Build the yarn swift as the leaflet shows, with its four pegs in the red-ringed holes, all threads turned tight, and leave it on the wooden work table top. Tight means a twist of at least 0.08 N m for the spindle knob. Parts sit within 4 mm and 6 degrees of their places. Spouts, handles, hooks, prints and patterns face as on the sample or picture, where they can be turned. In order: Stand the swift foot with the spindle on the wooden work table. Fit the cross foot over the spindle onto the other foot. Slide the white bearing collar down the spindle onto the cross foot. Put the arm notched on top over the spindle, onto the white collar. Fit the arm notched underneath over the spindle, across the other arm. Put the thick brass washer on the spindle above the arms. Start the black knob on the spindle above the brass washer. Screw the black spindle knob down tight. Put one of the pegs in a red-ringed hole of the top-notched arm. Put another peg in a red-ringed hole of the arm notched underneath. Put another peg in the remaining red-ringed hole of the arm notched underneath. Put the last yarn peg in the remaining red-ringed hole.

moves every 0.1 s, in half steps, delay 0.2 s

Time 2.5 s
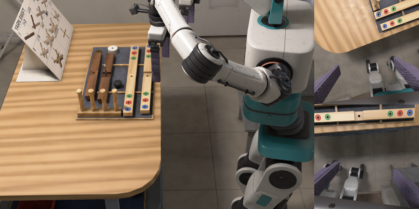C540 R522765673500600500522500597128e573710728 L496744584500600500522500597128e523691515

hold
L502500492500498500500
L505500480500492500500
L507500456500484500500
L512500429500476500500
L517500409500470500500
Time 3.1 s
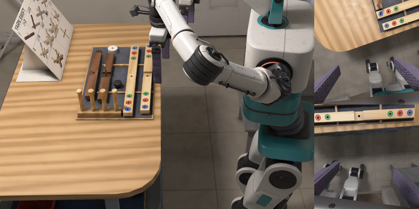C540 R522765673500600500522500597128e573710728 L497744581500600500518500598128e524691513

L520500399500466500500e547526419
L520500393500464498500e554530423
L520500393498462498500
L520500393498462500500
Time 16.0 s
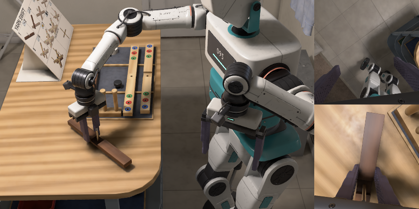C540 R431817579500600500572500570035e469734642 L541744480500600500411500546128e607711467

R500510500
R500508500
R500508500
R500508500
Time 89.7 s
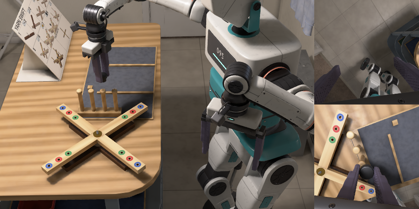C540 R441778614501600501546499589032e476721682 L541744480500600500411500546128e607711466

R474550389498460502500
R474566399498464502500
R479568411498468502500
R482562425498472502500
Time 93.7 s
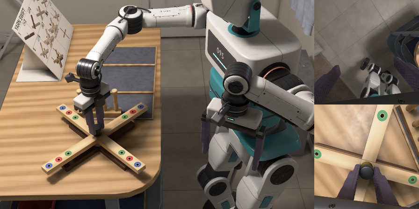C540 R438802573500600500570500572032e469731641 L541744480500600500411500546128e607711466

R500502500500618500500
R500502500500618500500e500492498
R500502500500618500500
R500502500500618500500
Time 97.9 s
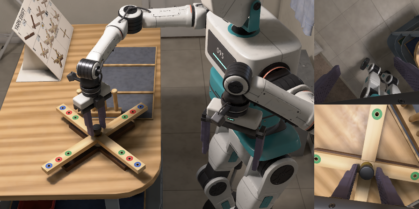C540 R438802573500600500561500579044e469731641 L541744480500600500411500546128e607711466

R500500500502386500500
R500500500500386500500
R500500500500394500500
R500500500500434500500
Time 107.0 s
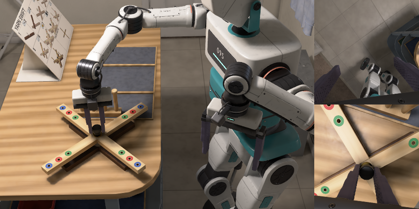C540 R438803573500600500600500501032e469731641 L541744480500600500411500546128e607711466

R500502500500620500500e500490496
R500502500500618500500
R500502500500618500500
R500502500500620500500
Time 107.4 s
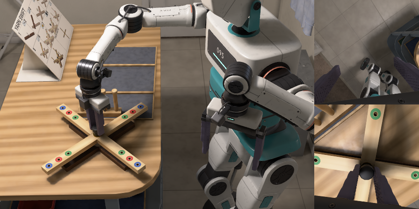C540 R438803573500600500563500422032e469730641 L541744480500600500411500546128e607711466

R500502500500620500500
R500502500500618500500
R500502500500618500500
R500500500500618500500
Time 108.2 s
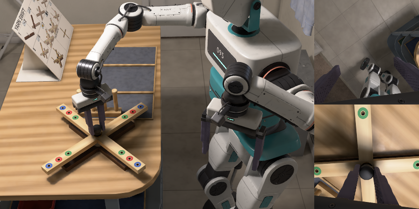C540 R438803573500600500410500456032e469728641 L541744480500600500411500546128e607711466

R500500500500524500500
hold
hold
R500500500500498500512
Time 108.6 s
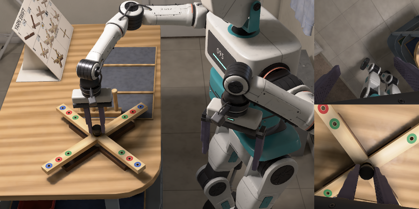C540 R438803573500600500400500497032e470727640 L541744480500600500411500546128e607711466

hold
R500500500500498500500
R500500500500490500500
R500500500500454500500
R500500500500416500500
R500500500500396500500
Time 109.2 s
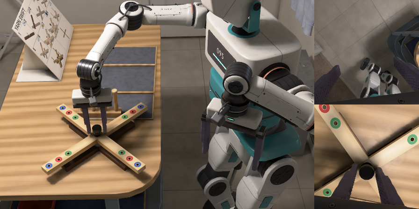C540 R438803573500600500400500494044e470727640 L541744480500600500411500546128e607711466

R500500500500392500500
R498500500500390500500
R498500500500390500500
R500500500500390500500
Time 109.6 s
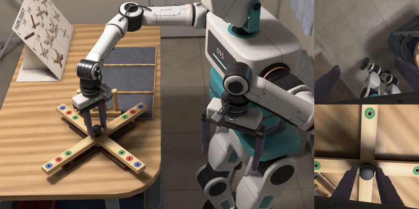C540 R438803573500600500429500430044e469728640 L541744480500600500411500546128e607711466

R502500500500390500500
R500500500500390500500
R500500500500392500500
R500500500498392500500
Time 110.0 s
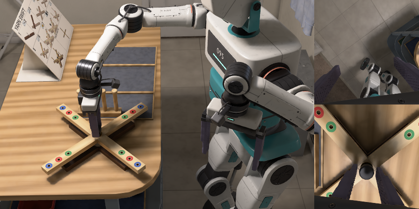C540 R438803573500600500504500400044e469729640 L541744480500600500411500546128e607711466

R500500500498390500500
R500500500500390500500
R500500500500390500500
R500500500500390500500
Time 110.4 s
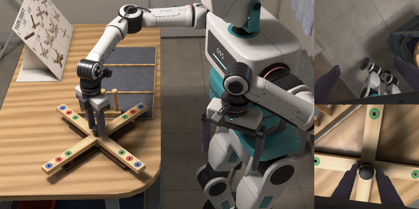C540 R438803573500600500577500436044e469731641 L541744480500600500411500546128e607711466

R500500502500392500500e500496502
R500500500500392500500
R500500500500390500500
R500502500500390500500
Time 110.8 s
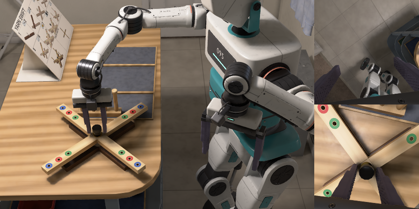C540 R438803573500600500599500513044e469731641 L541744480500600500411500546128e607711466

R500500500500390500500
R500500500500390500500
R500500500500390500500
R498500500500392500500
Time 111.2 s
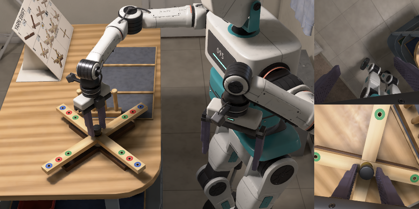C540 R438803573500600500557500582044e469732641 L541744480500600500411500546128e607711466

R498500500500392500500
R500500500500390500500
R502500500500398500500
R502500500502436500500
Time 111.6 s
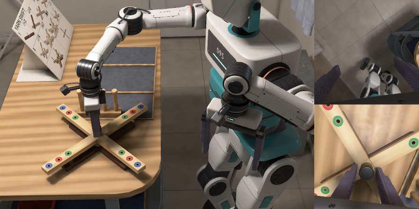C540 R438803573500600500479500598044e469733641 L541744480500600500411500546128e607711466

R500500500
R500500500500496500500
hold
hold
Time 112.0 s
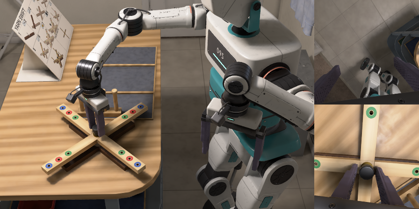C540 R438803573500600500435500576044e469733641 L541744480500600500411500546128e607711466

R500500500500502500481
hold
R500502500500504500500
R500502500500512500500
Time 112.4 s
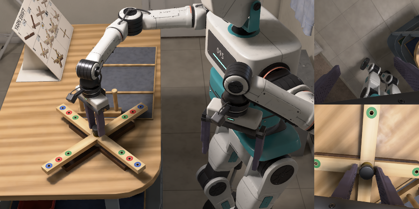C540 R438803573500600500435500576044e469733641 L541744480500600500411500546128e607711466

R500502500500548500500
R500502500500590500500
R500502500500612500500
R500502500500618500490e500494500
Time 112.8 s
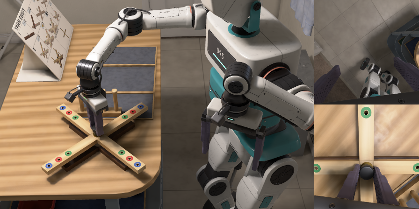C540 R438803573500600500448500586032e469733641 L541744480500600500411500546128e607711466

R500502500500620500500
R500502500500618500500
R500502500500618500500
R500502500500620500500
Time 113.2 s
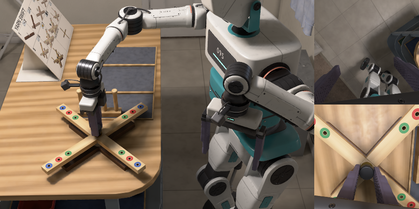C540 R438803573500600500532500595032e469732641 L541744480500600500411500546128e607711466

R500502500500620500500
R500502500500618500500
R500502500500618500500e500490496
R500502500500618500500
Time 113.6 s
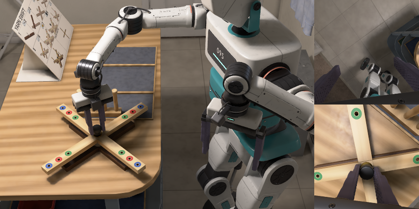C540 R438803573500600500594500533032e469732641 L541744480500600500411500546128e607711466

R500502500500620500500
R500502500500620500500
R500502500500618500500
R500502500500618500500
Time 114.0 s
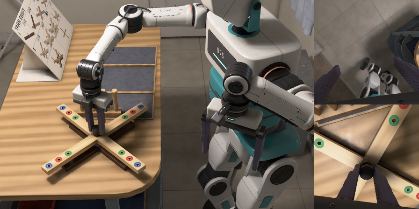C540 R438803573500600500585500447032e469730641 L541744480500600500411500546128e607711466

R500502500500618500500
R500502500500620500500
R500502500500620500500
R500502500500618500500
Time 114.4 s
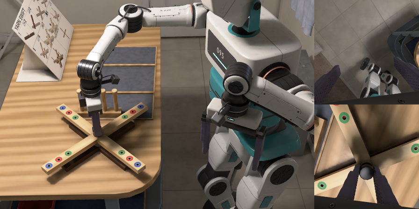C540 R438803573500600500512500401032e469730641 L541744480500600500411500546128e607711466

R500502500500618500500e502490500
R500502500500618500500
R500502500500620500500
R500502500500612500500
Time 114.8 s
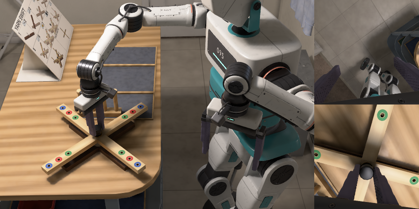C540 R438803573500600500430500429032e469728640 L541744480500600500411500546128e607711466

R500502500500568500500
R500500500500524500500
hold
hold
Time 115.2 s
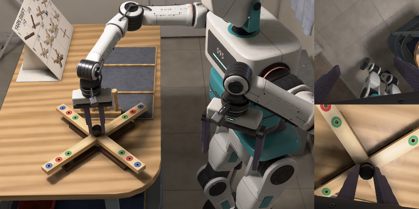C540 R438803573500600500400500495032e470727640 L541744480500600500411500546128e607711466

R500500500500498500512
hold
R500500500500498500500
R500500500500490500500
R500500500500452500500
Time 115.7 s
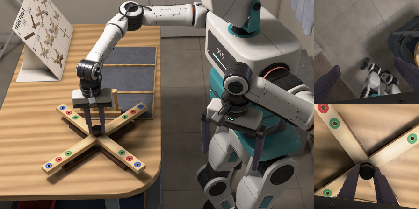C540 R438803573500600500400500497040e470727640 L541744480500600500411500546128e607711466

R500500500500414500500
R500500500500396500500
R498500500500390500500
R498500500500388500500
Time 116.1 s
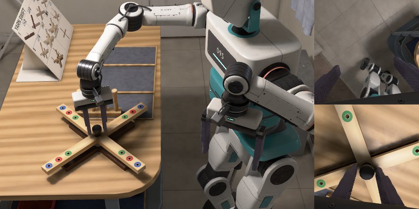C540 R438803573500600500407500463044e469728640 L541744480500600500411500546128e607711466

R500500500500388500500
R500500500500388500500
R500500500500388500500
R500500500500390500500
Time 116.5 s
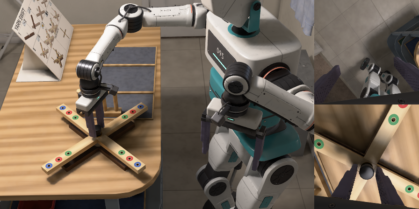C540 R438803573500600500466500406044e469729640 L541744480500600500411500546128e607711466

R500500500500390500500
R500500500500388500500
R500500500500388500500
R500500500500390498500e500500498
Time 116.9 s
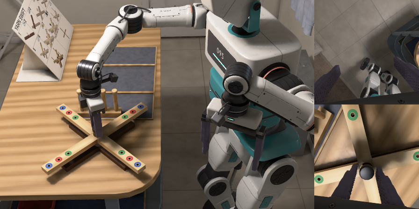C540 R438803573500600500547501412044e469731641 L541744480500600500411500546128e607711466

R500500500500390498500
R500500500500388500500
R500502500500388500500
R500500500500388500500
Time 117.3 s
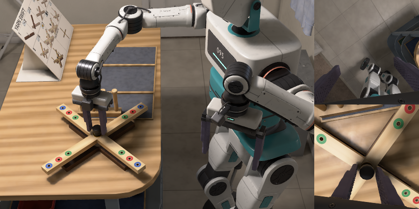C540 R438803573500600500597500476044e469731641 L541744480500600500411500546128e607711466

R500500500500388500500
R500500500500390500500
R500500500500390500500
R500500500500388500500
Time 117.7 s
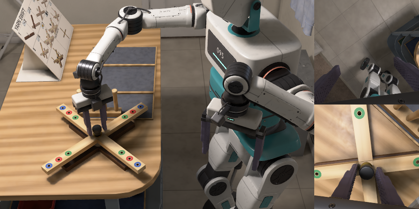C540 R438803573500600500582500557044e469732641 L541744480500600500411500546128e607711466

R500500500500388498500
R500500500500388498500
R500500500500390500500
R500500500500390502500
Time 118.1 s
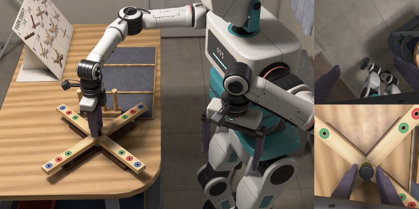C540 R438803573500600500512500599044e469733641 L541744480500600500411500546128e607711466

R500500500500396500500
R500500500500434500500
hold
hold
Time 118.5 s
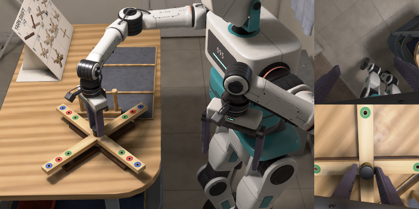C540 R438803573500600500436500577044e469733641 L541744480500600500411500546128e607711466

hold
R500500500500502500481
hold
R500502500500502500500
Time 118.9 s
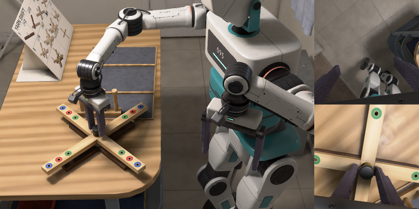C540 R438803573500600500428500570044e469734641 L541744480500600500411500546128e607711466

R500502500500510500500
R500502500500546500500
R500502500502584500500e502494498
R500502500500602500500
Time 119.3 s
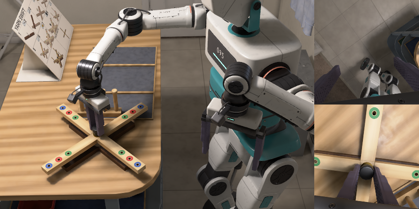C540 R438803573500600500434500575032e469734641 L541744480500600500411500546128e607711466

R500502500500608500490
R500502500500610500500
R500502500500610500500
R500502500500610500500
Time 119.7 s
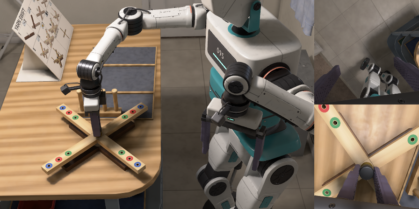C540 R438803573500600500506500600032e469733641 L541744480500600500411500546128e607711466

R500502500500610500500
R500502500500608500500e500492496
R500502500500608500500
R500502500500610500500
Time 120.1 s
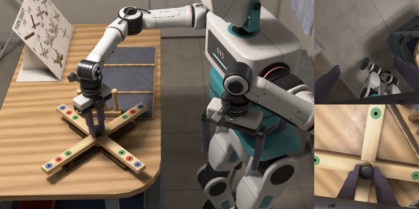C540 R438803573500600500577500563032e469732641 L541744480500600500411500546128e607711466

R500502500500610500500
R500502500500610500500
R500502500500610500500
R500502500500610500500
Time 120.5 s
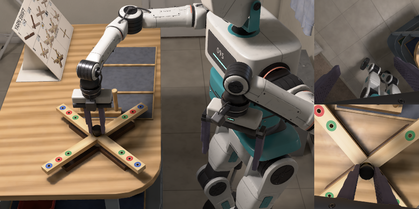C540 R438803573500600500599500486032e469731641 L541744480500600500411500546128e607711466

R500502500500610500500
R500504500500608500500
R500508500500608500500
R500510500500610500500
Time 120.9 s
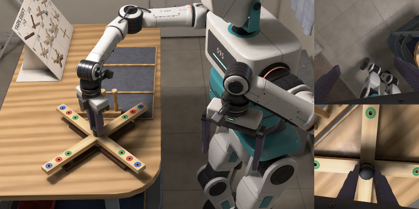C540 R438804573500600500556500417032e469731641 L541744480500600500411500546128e607711466

R500512500500606500500e500496496
R500516500500586500500e500496496
R500518500500566500500
R500518500500554500500
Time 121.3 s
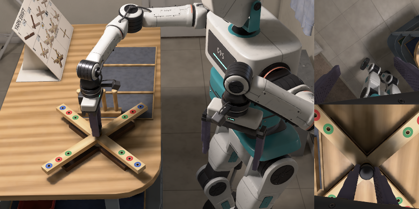C540 R438804573500600500481500402032e469730640 L541744480500600500411500546128e607711466

R500518500500548500500
R500518500500546500500
R500518500500544500500
R500516500500528498500
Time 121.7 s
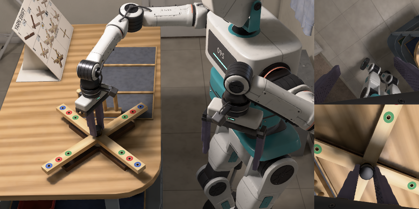C540 R438804573500600500444500417032e469729640 L541744480500600500411500546128e607711466

R500516500500512498500
hold
hold
R498502500500500500500
